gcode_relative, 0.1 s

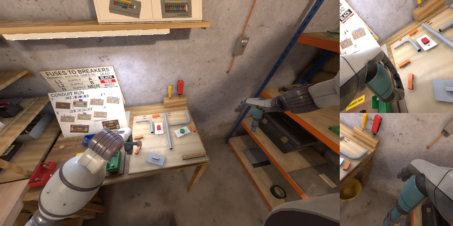R 501 -480 1064, 0 0 -100, 100 0 0, 119, tips 21 -14 152, 30 130 154, 6 130 155. L 482 161 957, -1 0 -100, -100 -9 1, 32, tips 21 -21 153, 22 -92 154, 9 -56 78. Base. Head -8 45. Camera 141 -11 1526, 70 -10 -71, -14 -99 0

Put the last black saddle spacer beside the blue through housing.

T2 G91 G1 X6.6 Y23.4 Z0.0 A0.0 B0.0 C-0.3 S17.1
